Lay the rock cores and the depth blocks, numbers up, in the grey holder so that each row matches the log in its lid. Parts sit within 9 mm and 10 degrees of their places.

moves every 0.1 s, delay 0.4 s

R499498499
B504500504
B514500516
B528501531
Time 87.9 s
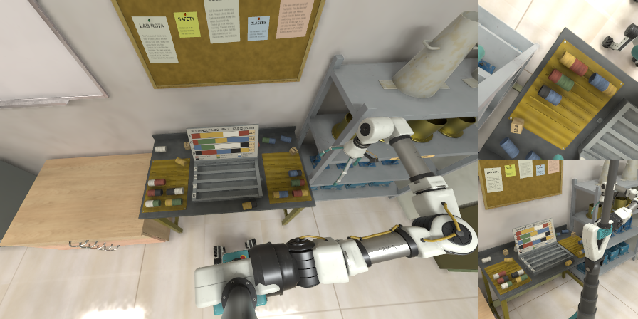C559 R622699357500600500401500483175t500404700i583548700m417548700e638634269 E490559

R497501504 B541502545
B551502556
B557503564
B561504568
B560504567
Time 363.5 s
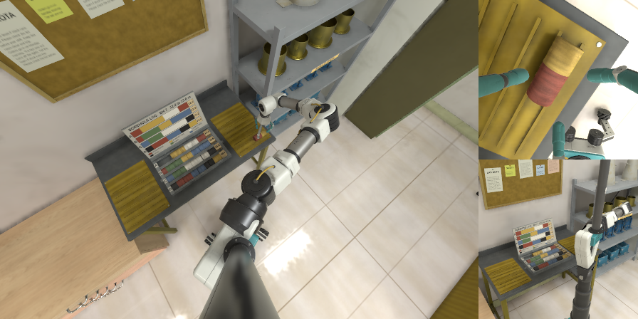C568 R539775411500600500559500419075t500456699i538522699m462522699e584651352 E443568

R499498498500500500500
hold
hold
hold
hold
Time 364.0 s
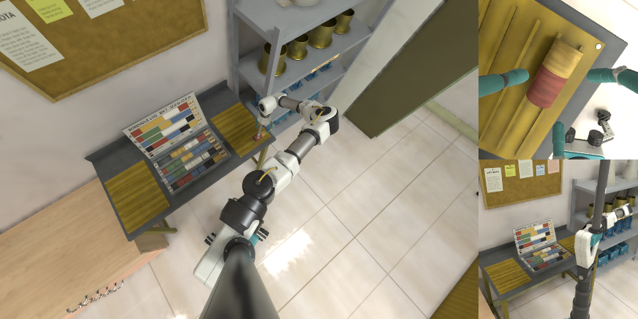C568 R539775412500600500559500419075t500456699i538522699m462522699e585653351 E443568

hold
hold
R499498498
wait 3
R500505499
R500512499500499500500
R500522500
R500528500
R500529499
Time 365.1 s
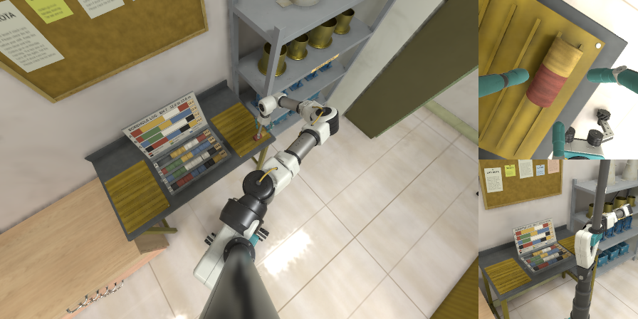C568 R539775411500600500559500419075t500456699i538522699m462522699e585654350 E443568

R500525498
R500519498
R501513498
R500506498
hold
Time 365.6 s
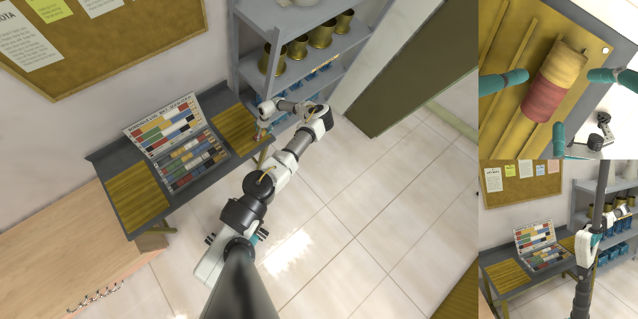C568 R539786412500600500560500420075t500456699i538522699m462522699e580656355 E443568

hold
hold
hold
Rt500503500i498499500m502498500
Rt500508500i493496500m507495500
Rt500512500i490494500m510494500
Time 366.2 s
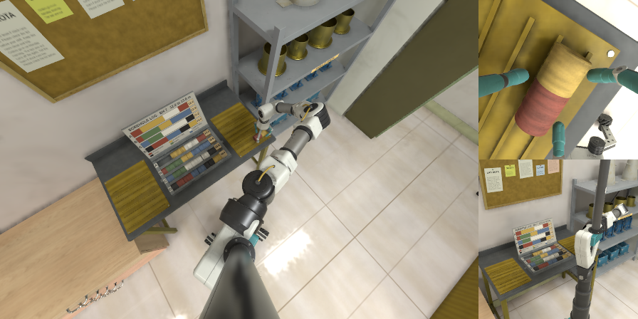C568 R539790412500600500560500420075t500456699i538522699m462522699e578656357 E443568

Rt500512500i490494500m510494500
Rt500503499i497498499m504498499
Rt500509497i490493497m510493497
Rt500516495i482488494m518488494
Rt500519496i482487495m517487495
R499497498t500522496i485485496m514485496
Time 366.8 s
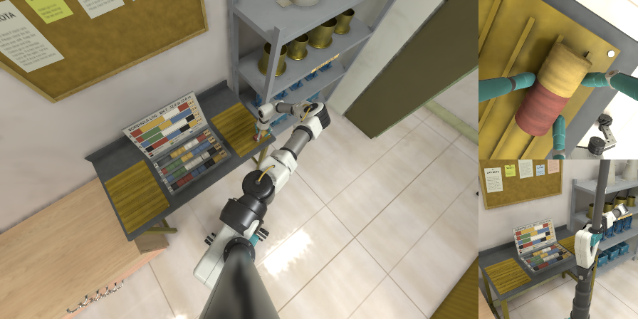C568 R539790412500600500560500420056t500465700i529518700m471518700e578656357 E443568

R499490498i490485497m511484496
R499482498t500520496i491484497m510484496
R500468498i492484496m509483496
R499458498
R494455496t500521495i492484496m508483496
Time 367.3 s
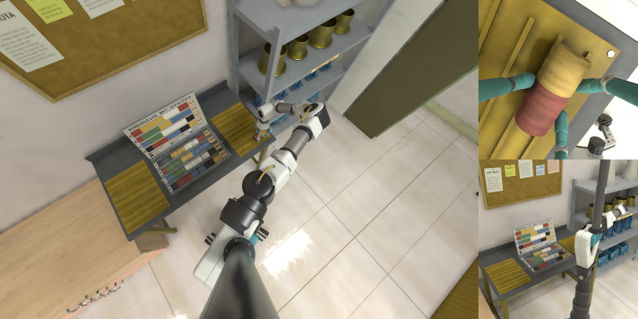C568 R539790411500600500560500420045t500465699i521516698m479516698e578656357 E443568

R487460494
R471469489i494483496m506483496
R455477485501500501500
R442484481
R436489478i495484496m505483496
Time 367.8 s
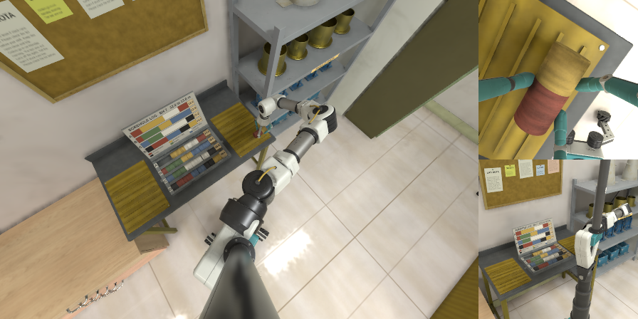C568 R538777411500600500560500420046t500464699i521515698m479515698e583654352 E443568

R433492477
R432494477501500501500i496483497m504483497
R432495477
R433495477
R433496477501500501500
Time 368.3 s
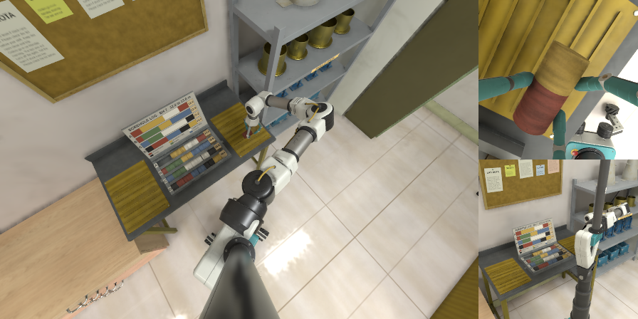C568 R517769405499600501560501420046t500463699i521514698m478514698e581653354 E443568

R433496477
R433496477501500502500e454507524
R434496477e451505522
R434496477
R434496477502500501500
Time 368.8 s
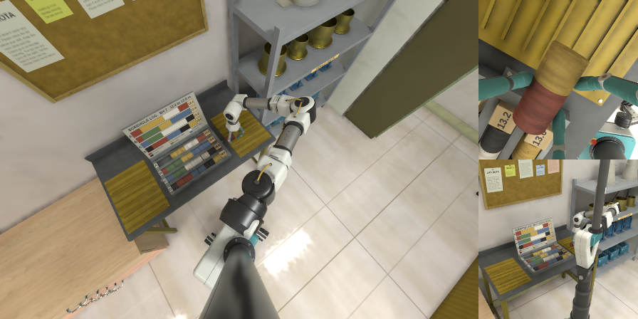C568 R488768396499600502560503420046t500463699i522513698m478513698e567656365 E443568

R434496477
R433496477
R434497477501500501500
R434498477e439504506
R434498477502500502500
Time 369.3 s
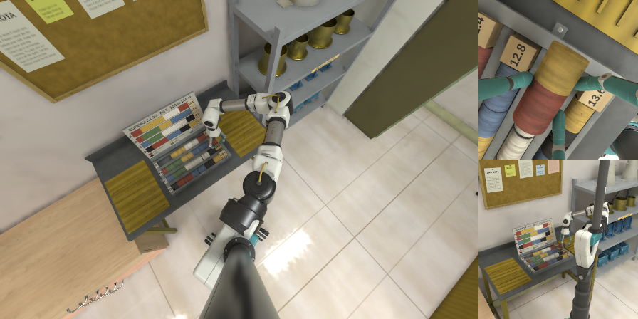C568 R460768387497600504560504420046t500463699i522513698m478513698e545660374 E443568

R433498477
R434500476
R434500476501500501500
R434501477501500501500
R434501477502500502500
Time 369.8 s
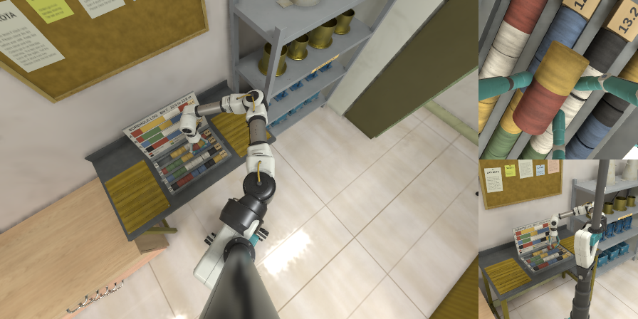C568 R428768377496600505560506420046t500463699i522513698m478513698e514662378 E443568

R434501477
R435501477
R438501479
R444501480502500502500
R457501484
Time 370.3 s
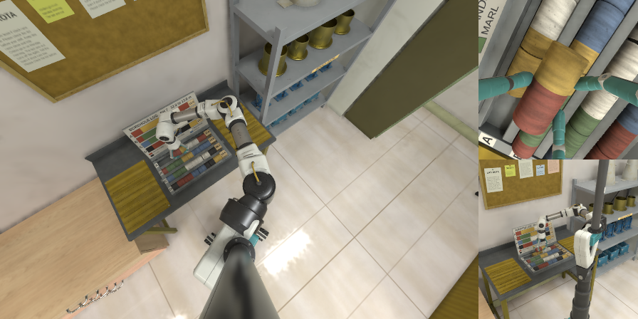C568 R403769369495600506559508420046t500463699i522513698m478513698e492666374 E443568

R470499488
R484498494
hold
hold
hold
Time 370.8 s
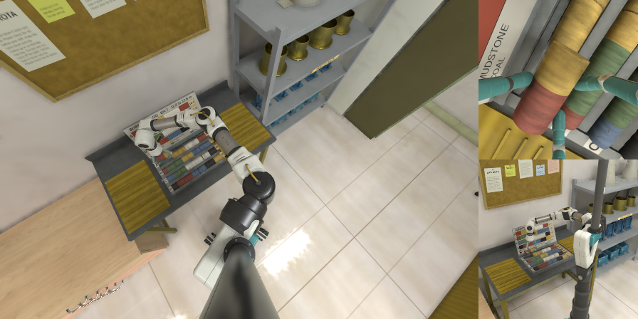C568 R378771361494600508559510420046t500463699i522513698m478513698e467670362 E443568

hold
hold
hold
hold
R501497498
hold
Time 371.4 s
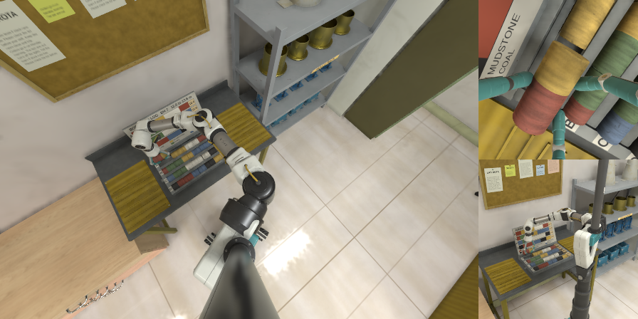C568 R376771361494599508559510420046t500463699i522513698m478513698e466671361 E443568

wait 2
R501503498500500499500
R501509498
R501518499501500498500
R500523500
R500524500
R499522500
R500518500
R500515500
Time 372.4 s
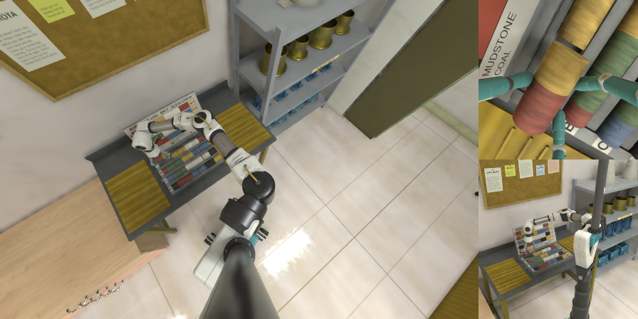C568 R376774361495600508559509420046t500463699i522513698m478513698e464672360 E443568

R500510499
R500507499
R500503499
hold
hold
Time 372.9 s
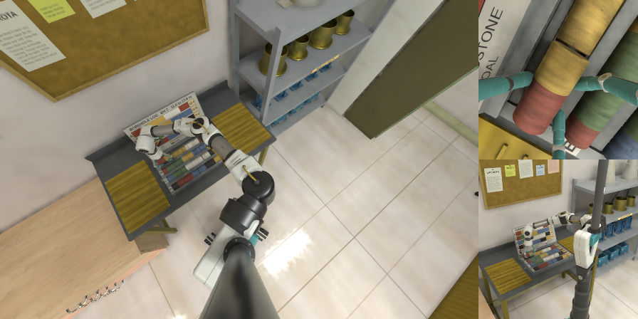C568 R376785361496600508559509420046t500463699i522513698m478513698e462679356 E443568

Rt500518496i496492498m505491498
R500499500t500506499i499496499m501496499
Rt500499500i501500500m499500500
Rt500499500m499500500
Rt500499500i502500500m498500500
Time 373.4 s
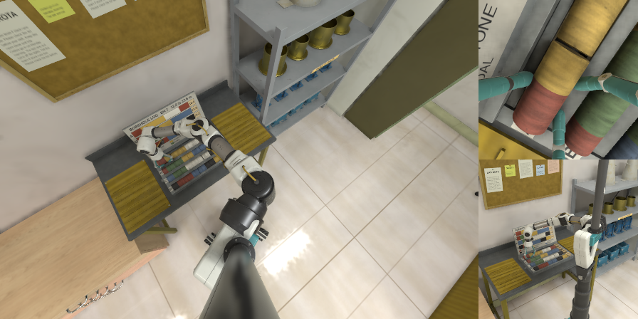C568 R375787362496600508560509420046t500463699i522513698m478513698e461680356 E443568

R500498499t500498500i503501500m497501500
R500493498t500494500i507504500m492504501
R501486497t500492500i513507501m484508501
R502475496t500495500m488506501
R503464496t500499500
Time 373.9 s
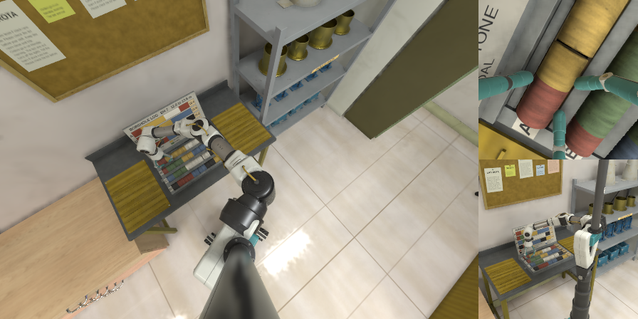C568 R375787362496600509559510420049t500461699i523514698m477514698e461680356 E443568

R503453494t500503500i503501500e507473512
R504445492e508469513
R508443488e512468514
R512444484e512470513
R514450481
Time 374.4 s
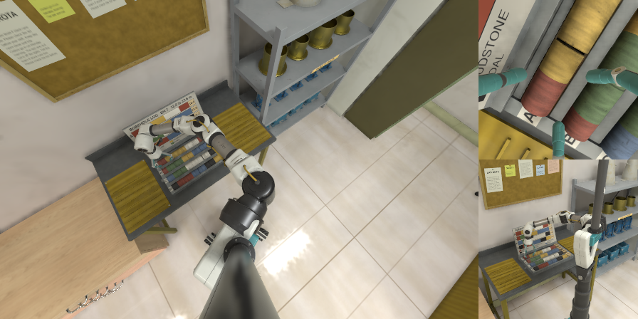C568 R376778361495599509559510420075t500454699i536521699m463522699e463676358 E443568

R514458481
R513471482
R511481486
R507490490
hold
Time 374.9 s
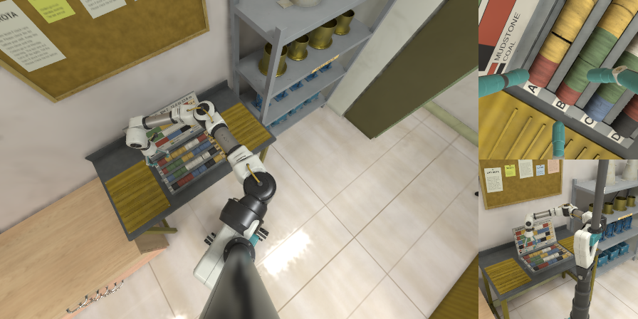C568 R380756356495599509559510420074t500456699i538521699m463522699e468662364 E443568

hold
hold
hold
hold
hold
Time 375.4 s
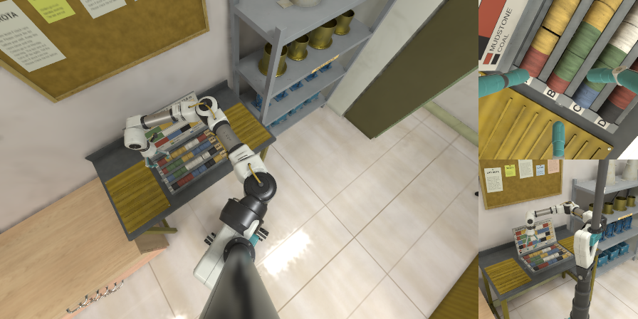C568 R383749352495599509559510420074t500456699i538521699m463522699e471658366 E443568

hold
hold
hold
hold
hold
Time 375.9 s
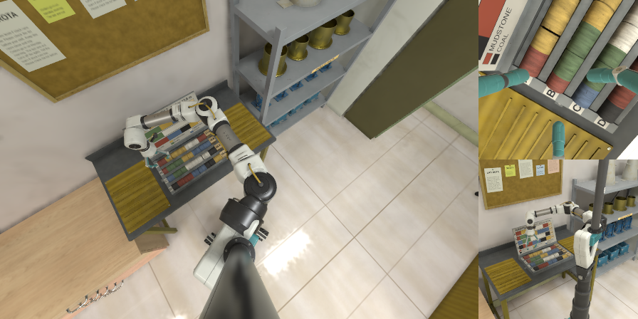C568 R383749352496600509559510420074t500456699i538521699m463522699e471658366 E443568

hold
hold
hold
hold
hold
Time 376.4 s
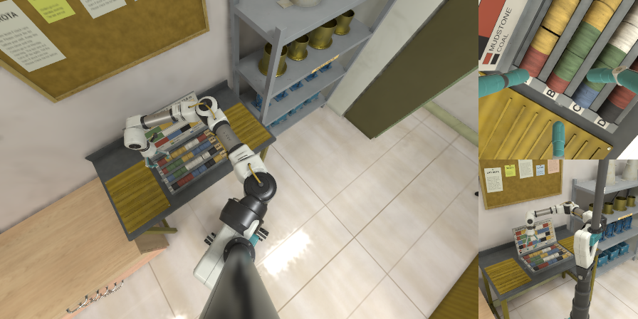C568 R383749352496600509559510420074t500456699i538521699m463522699e471658366 E443568

done
